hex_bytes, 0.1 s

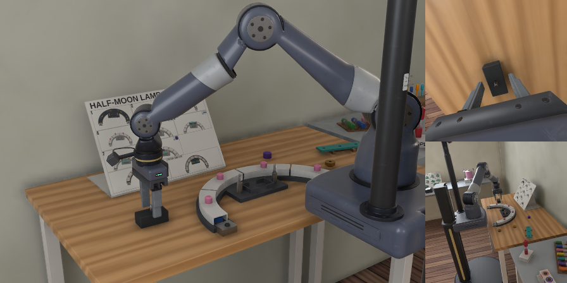R -160 570 1172, 0 100 0, -51 0 86, 57. Base. Camera 612, 0 32 95, 100 1 0

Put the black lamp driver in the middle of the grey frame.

8027FF8348008008007B4800800800
